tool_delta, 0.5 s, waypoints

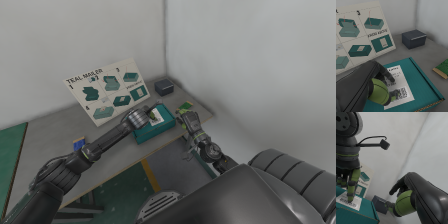R 49 427 369, -44 47 76, -15 -88 46, 7, tips 15 31 125, 15 63 125, 7 43 74, -10 41 65, -22 39 59. L -78 488 412, 40 88 27, 53 2 -85, 10, tips 15 -30 124, 16 -65 126, 6 -43 74, -10 -40 66, -21 -39 59. Base. Camera 576, 0 73 68, 100 0 0

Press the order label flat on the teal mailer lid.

R500499501501500500499t500500500i500500501m500499499r500500499l500500500 L494505510505498504501t499502500i499502499m500500500r500500500l500500500 B500500500
